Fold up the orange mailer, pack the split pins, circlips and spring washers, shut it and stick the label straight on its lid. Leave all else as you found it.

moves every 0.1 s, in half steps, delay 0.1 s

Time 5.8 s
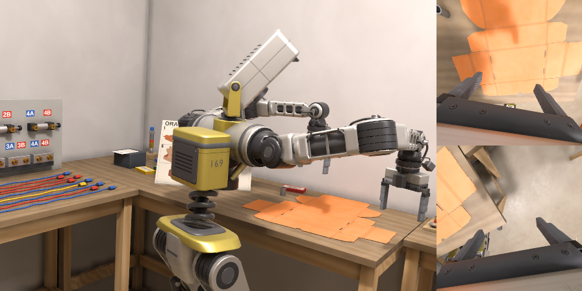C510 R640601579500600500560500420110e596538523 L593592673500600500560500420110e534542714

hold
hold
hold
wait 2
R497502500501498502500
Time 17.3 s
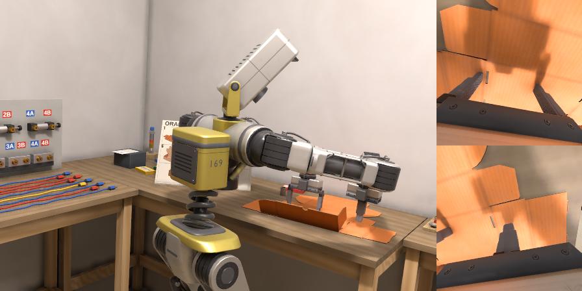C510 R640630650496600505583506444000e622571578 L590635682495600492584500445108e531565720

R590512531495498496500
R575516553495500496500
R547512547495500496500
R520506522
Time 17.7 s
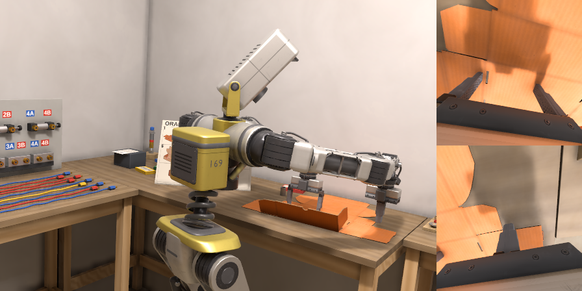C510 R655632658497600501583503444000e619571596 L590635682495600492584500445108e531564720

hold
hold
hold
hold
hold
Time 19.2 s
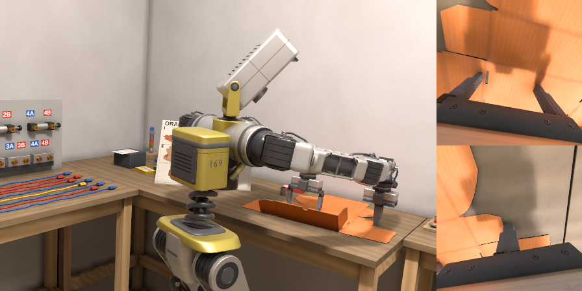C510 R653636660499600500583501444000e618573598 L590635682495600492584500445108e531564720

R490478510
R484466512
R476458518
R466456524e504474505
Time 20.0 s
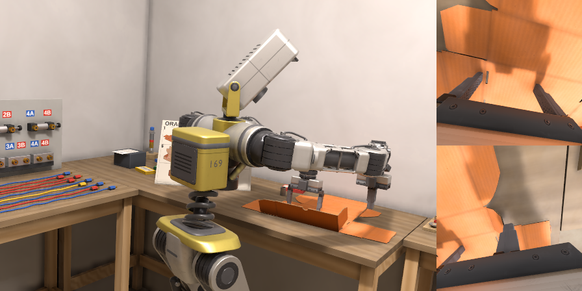C510 R643621667499600501583501445000e618567600 L590635683495600492584500445108e531564720

R439516542516500523500
R444532539515500526500
R456544532512500521500
R469548522508500514500
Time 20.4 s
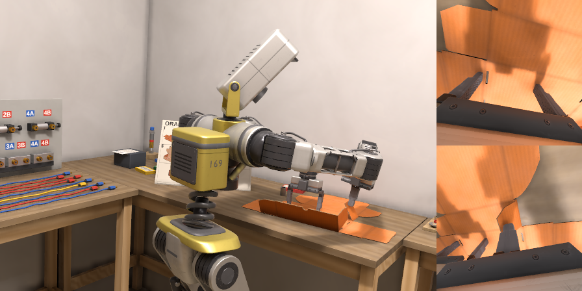C510 R630625676482598511582521446000e617573602 L590635683495600492584500445108e531564720

R481546515504500505500
R487536503499500498500
R488500461495500494500e517492456
R488470413493500491500
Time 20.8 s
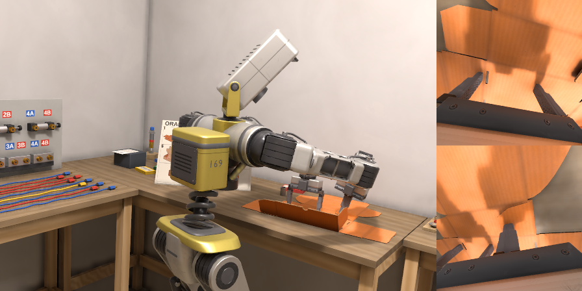C510 R625633678480597513581524447000e617576599 L590635683495600492584500445108e531564720

R506474384494500489500
R528498377493500491500
R557510385493500491500
R584508396493500491500e503486426
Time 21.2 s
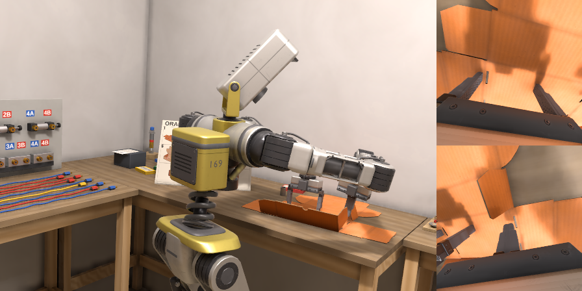C510 R628629654488599508583515446000e622573576 L590635683495600492584500445108e531564720

R600504407493500491500e501482446
R608504414493500491500e499486460
R609510418491500489500e498494471
R601518424493500491500e499498483
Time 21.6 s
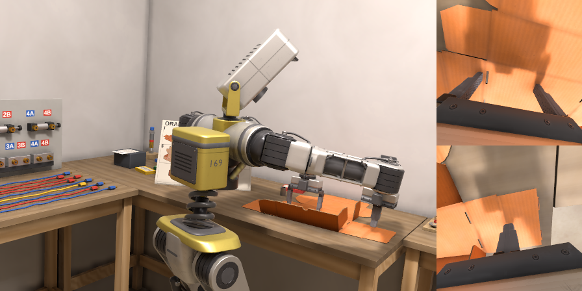C510 R649630634495600504583506445000e621571566 L590635683495600492584500445108e531564720

R561530455495500494500
R517534486
R489526509
R481510515
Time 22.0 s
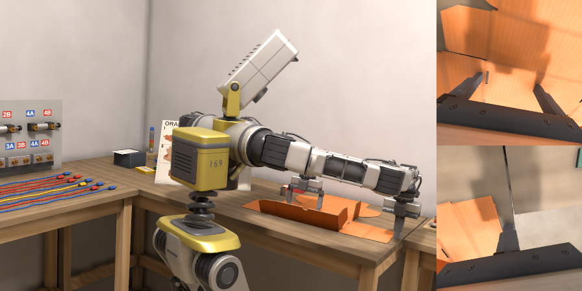C510 R659636626499600501584502445000e621572565 L590635683495600492584500445108e531564720

R484500515
R490492510
R490480510502500506500
R487468513506500511500
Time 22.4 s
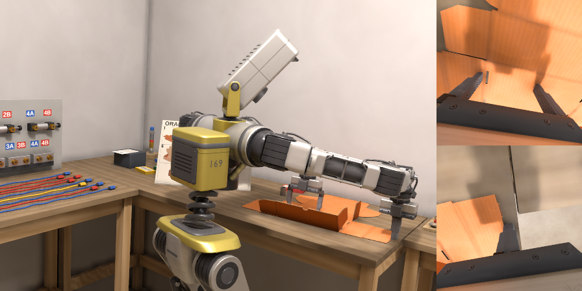C510 R657635626500600500583500445000e621572565 L590635683495600492584500445108e531564720

R481460518508500514500
R474458522511498517500
R465464527514498522500
R457472533518498526500
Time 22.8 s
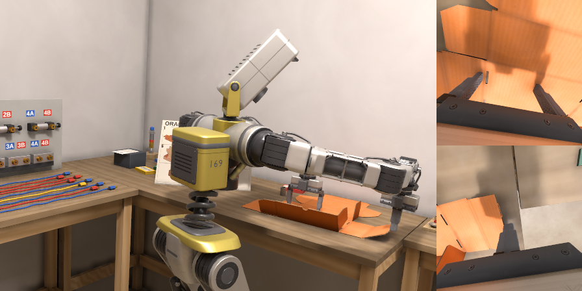C510 R655626628491599505583511445000e621569564 L590635683495600492584500445108e531564720

R444486541523498536500
R439506545526500540500
R459538532518500529500e495524504
R479564516508500514510
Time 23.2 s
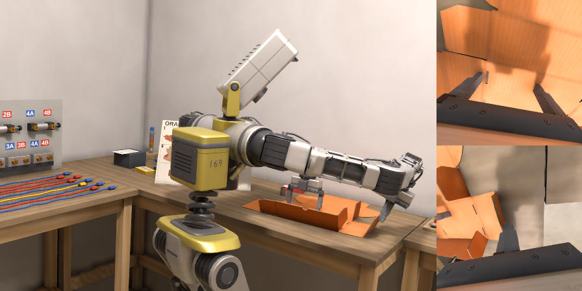C510 R644624635468592521577538449000e621573565 L590635683495600492584500445108e531564720

R487542510504500505507
R489500509502500503512
R489474509
R487464510501500504533
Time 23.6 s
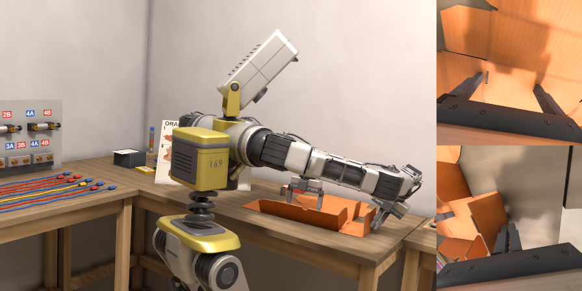C510 R642628637465591523576542450021e621574565 L590635683495600492584500445108e531564720

R484464512501500504500
R475466520504500505521
R459462532508502501500
R443458544513506497496
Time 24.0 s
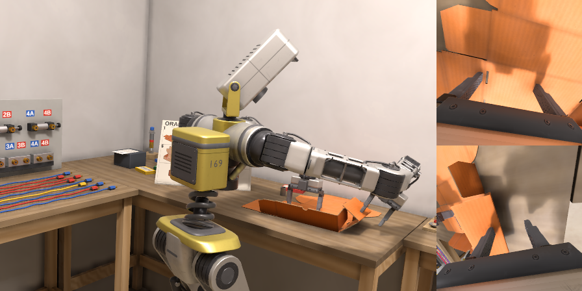C510 R638621640462589525574545451070e621573564 L590635683495600492584500445108e531564720

R432470550512508493500
R434488546508508491500
R459500529505504494500
R487504513
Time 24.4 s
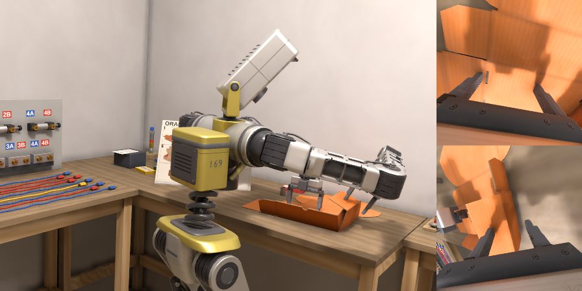C510 R624616649469589534574545451066e620573562 L590635683495600492584500445108e531564720

hold
hold
R480504513491498495492e506486521
R460506526481496492490e509486544
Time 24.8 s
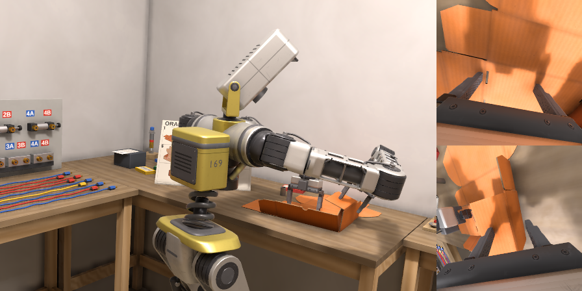C510 R623616650469589534575545451065e621572563 L590635683495600492584500445108e531564720

R455508527481494495500e507494548
R466498521489496499500e504494535
R484460515490498490500
R495420514487500477500
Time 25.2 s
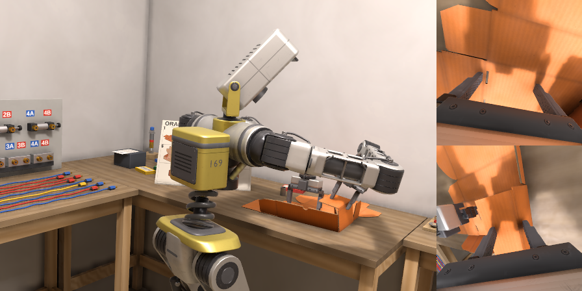C510 R615615655472593523578536448057e622569572 L590635683495600492584500445108e531564720

R499396518485500471500
R499402521483500472497 L497514500498500501467
R497434525483500475500 L483476501500500500500
R497476528484500477512 L466434499502500499460
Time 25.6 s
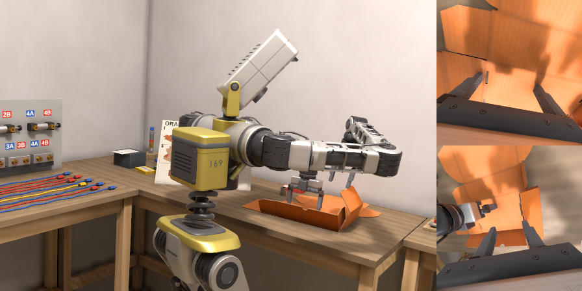C510 R614595658492599512583514446053e622557583 L590635683495600492584500445091e530563721

R491538527491500485500 L453406488505500496464
R488592524498500491516e498530520 L439410474505500496460
R489620519502500493500 L430428458505500496468
R490622513504500495519 L421446447506500498472
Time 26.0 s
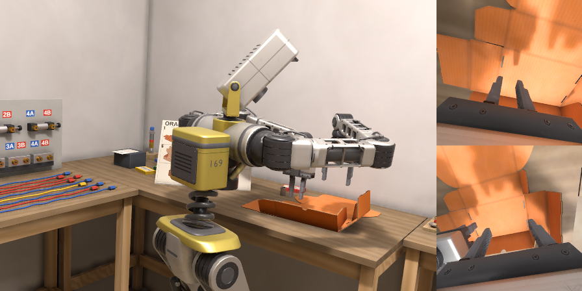C510 R613606664502600506583502445081e621561590 L579617679498600495584499445014e522552726

R491622507504500495500 L415470440506500498500
R497618502 L413490434506500498500e499476496
R498598501 L413506431504500499500e511482489
R500570500502500499500 L416522434504500499500
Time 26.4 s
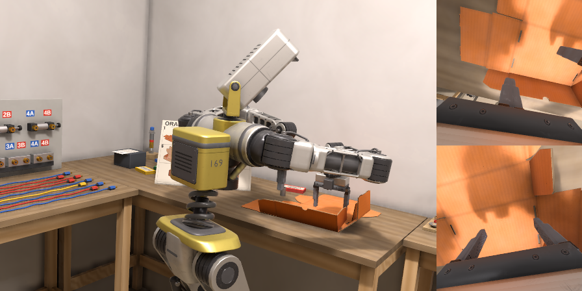C510 R611631665505600508583500445100e620573590 L560612666500600500584500445000e522547726

R500536500 L431550447505500496500
R502524499 L455576469505500496500
L491590507503500498500
L518586542504500499500
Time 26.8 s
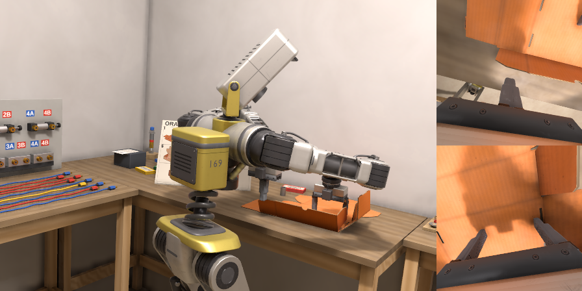C510 R611635666506599509583500445100e620574590 L548624657503600504584500445000e527553723

L526548569504500499500
L524504580
L535480577502500499500e448474531
L552476563503500498500e473474514
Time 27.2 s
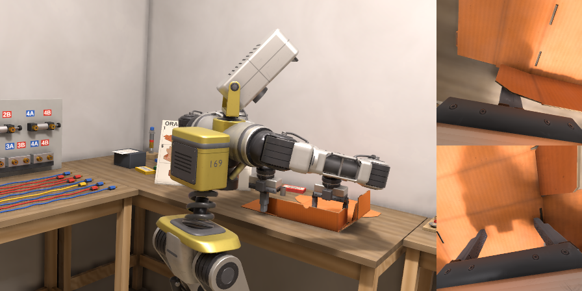C510 R611635666506599509583500445100e620574590 L552631671504600506584500445000e518554729

L572482540e505484496
L584490516503500498500e532492480
Re500502500 L580502489498500494500
L570512466493500491500
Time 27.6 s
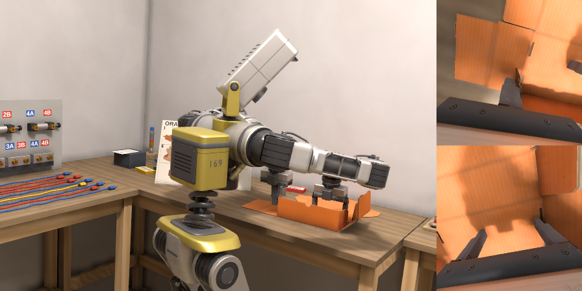C510 R611635666506599509583500445100e620573590 L567628677506599508584500445000e522552726

L553522451490500487500
L536528442490500487500
L517526444493500491500
L504520456495500494500
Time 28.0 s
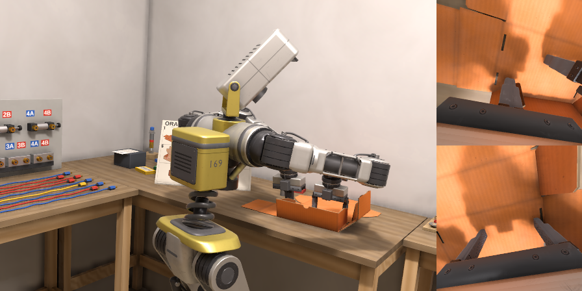C510 R611635666506599509583500445100e620573590 L577632667514599502583489446000e529557721

L500502513496500498500
L498486572496500505500
L490480604499500508500
L480486607499500508500
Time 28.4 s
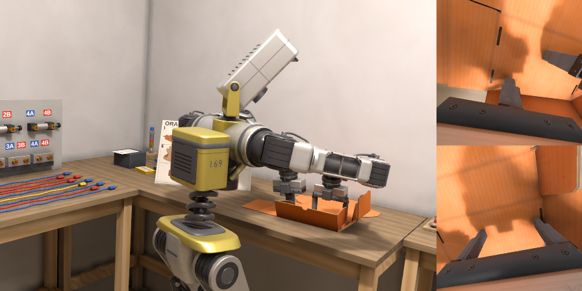C510 R611635666506599509583500445100e620573590 L576631673514599500583488446000e522556727

L470492605499500508500
L461496604499500508500
L459500600500500510500
L465504601500500510500
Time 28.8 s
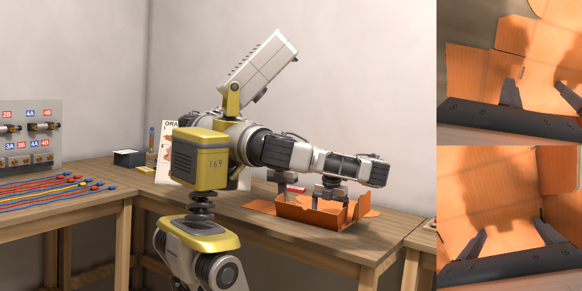C510 R611635666506599509583500445100e620573590 L569629695508600499584492446000e505555735

L495512601500500510500e467500510
L521516592501502507500e500502500
L524512557501502504500
hold
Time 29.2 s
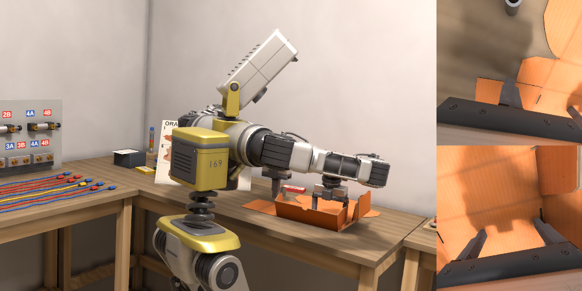C510 R611635666506599509583500445100e620573590 L569631714502600499584497445000e502556736

hold
L503502500
L503504500
L507518499
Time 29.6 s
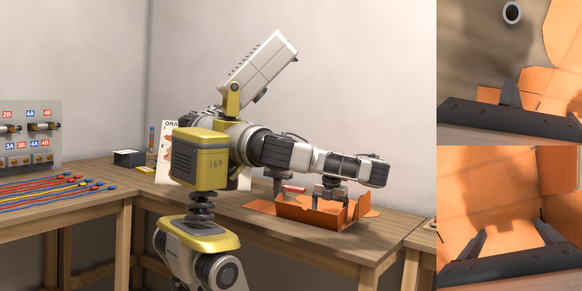C510 R611635666506599509583500445100e620573590 L569632715502600499584498445000e502556736

L512530496
L517524492
L518508491
L514496495
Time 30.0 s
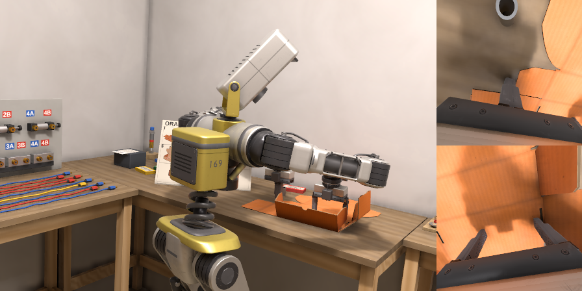C510 R611635666506599509583500445100e620573590 L571636714502600499584498445000e506558735

L509488498
L510476497
L514466495
L521458488
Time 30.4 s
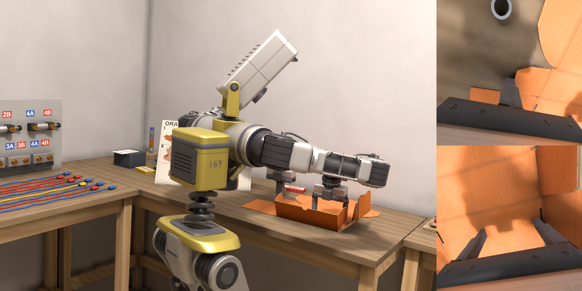C510 R611635666506599509583500445100e620573590 L572632713501600500584499445000e506556735

L532454483
L548454473
L559460465498500497500
L571480458493500491500
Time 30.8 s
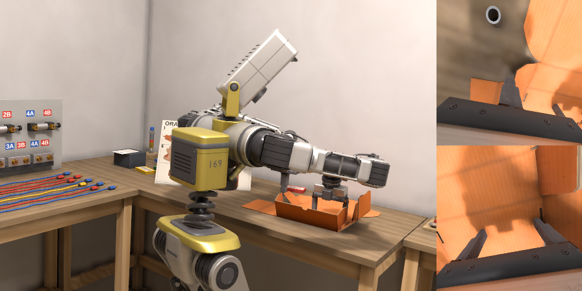C510 R611635666506599509583500445100e620573590 L580620708502600499584498445000e512552732

L572504456488500484500
L568528460484500477500
L559548465483500475500
L543558474488500481500e512538496
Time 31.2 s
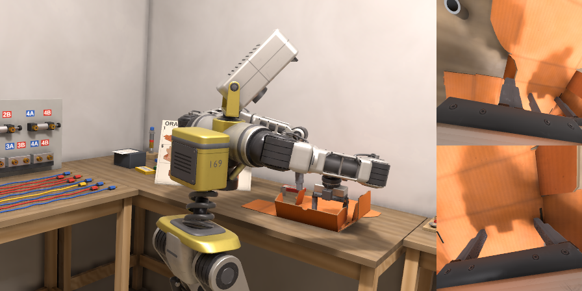C510 R611635666506599509583500445100e620573590 L592620700515598491582482446000e518556729

L529564485494500492500e517530492
L523554490
L514534495501494502500
L495484506502462506500
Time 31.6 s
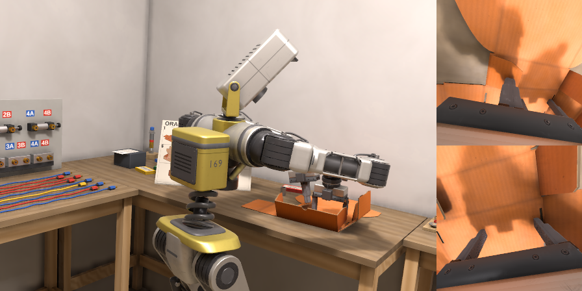C510 R611635666506599509583500445100e620573590 L598632696521597487582475448000e521561727

L478436517502426509510
L470424523501406507509
L470440521499402506509
L473462521499402506500
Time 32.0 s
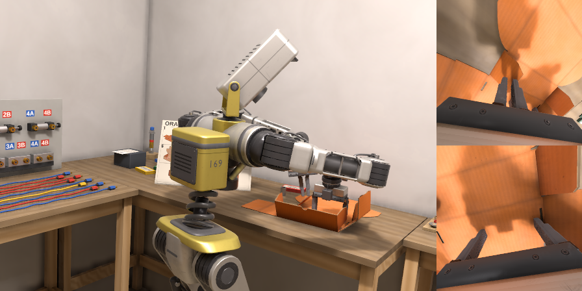C510 R611635666506599509583500445100e620573590 L593620699520598499598480497008e517551729

L478478520498404504539e498470497
L484496518500412503500e504480495
L490510513500424503540e509490493
L495524509498432501536
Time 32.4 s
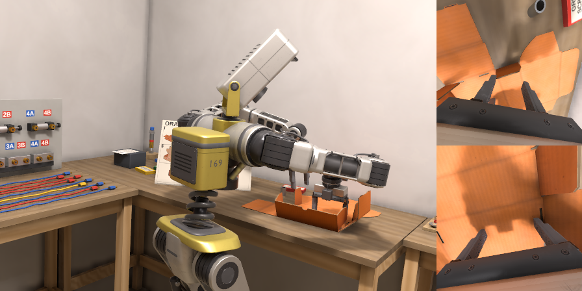C510 R611635666506599509583500445100e620573590 L588616703515598511579482558068e518547728

L499528511498438501500
L501522507500462503500
L502510503500486500500
L503504500500498500500
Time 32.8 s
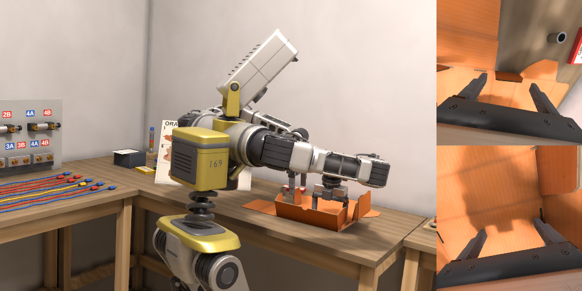C510 R611635666506599509583500445100e620573590 L588620704509598515554483582090e520548727

hold
hold
L501502502
hold
R500526500 L502524503
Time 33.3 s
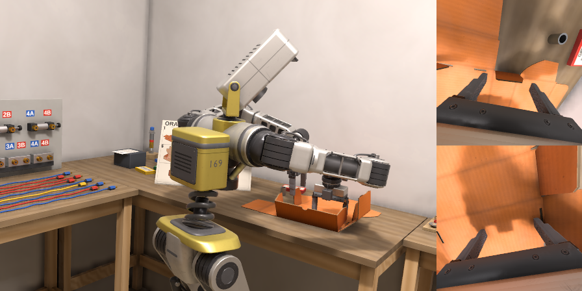C510 R611635666506599509583500445100e620573590 L588620704509598515554482582090e520548727

R500528500 L502566503
R500532500 L498576501
R502534499 L496544495
R502536499 L494506489
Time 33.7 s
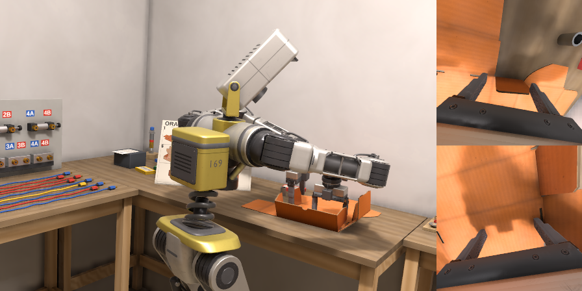C510 R611635666506599509583500445100e620573590 L587631704509598515554483582090e521554727

L492486486502500499500
L488472479498500501500
L485460471489502509500
L479460466480502513500
